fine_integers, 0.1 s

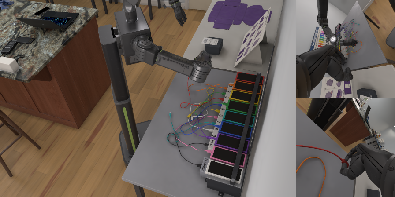R 376 -71 95, 13 13 -98, -72 70 0, 2, tips 15 28 91, 15 49 92, 6 38 52, -8 36 47, -18 35 43. L 401 181 316, 34 -6 -94, 18 98 0, 15, tips 14 -20 91, 14 -59 92, 6 -37 62, -8 -34 56, -17 -33 50. Base. Camera -87 -1458 1370, 8 70 -71, 97 -22 -11
37642,-7098,9542,-11516,27353,1056,232,1467,2829,9089,1526,4873,9188,577,3769,5214,-846,3613,4708,-1823,3519,4282,40094,18052,31557,2453,27766,-444,1524,1405,-1984,9067,1399,-5885,9154,555,-3651,6187,-800,-3362,5552,-1741,-3291,5011,0,0,0

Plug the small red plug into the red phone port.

43718,-6613,11286,-5872,28749,675,30,1804,5265,7326,2075,2620,7325,578,3785,5258,-895,3577,4707,-1769,3447,4358,40090,18053,31555,2456,27777,-448,1510,1400,-2003,9067,1374,-5919,9144,556,-3652,6196,-807,-3369,5490,-1769,-3292,4957,15,-13,-4
